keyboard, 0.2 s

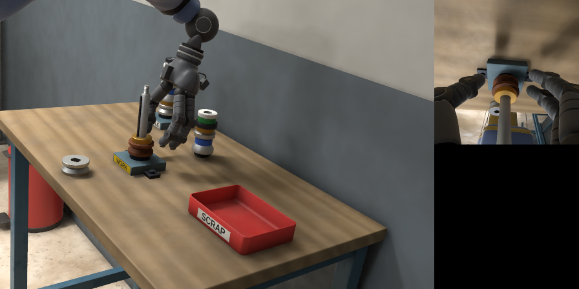R -78 419 1158, -25 94 -21, 62 -1 -79, 72, tips 0 -48 177, 15 47 178, -15 46 178. Camera 497, 5 35 94, 99 -14 0

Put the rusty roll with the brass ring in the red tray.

> a18 f6 s15
